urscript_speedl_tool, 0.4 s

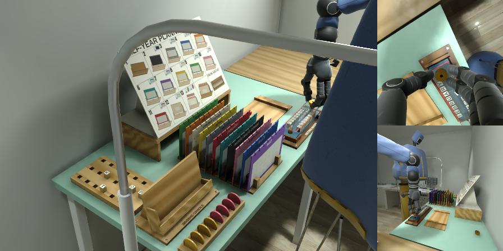R 474 781 1341, -1 100 -1, 35 -1 -94, 26, tips 0 -25 176, 15 24 178, -15 24 178. Base. Camera 856, 0 56 83, 100 0 0

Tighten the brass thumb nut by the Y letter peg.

speedl(in_tool([-0.004, 0.001, -0.011, -0.01, 0.00, -1.75]), a=5)
rq_move(211)
set_thumb([0.000, 0.000, 0.000])
set_index([0.000, 0.000, 0.000])
set_middle([0.000, 0.000, 0.000])
set_base([0.000, 0.000, 0.000])
